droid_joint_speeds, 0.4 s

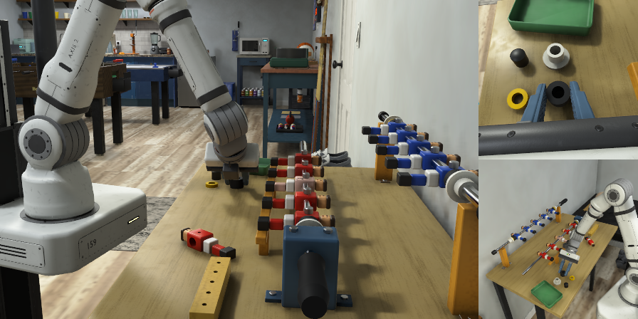R joints -6 20 132 60 55 34, 399 195 20, -18 69 -70, 97 25 1, 31. Torso joints 403. Camera 815 -848 331, -36 91 -23, 93 37 0

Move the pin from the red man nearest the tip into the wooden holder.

[0.00, -0.08, -0.01, -0.05, 0.04, 0.09, 0.61, 0.001]
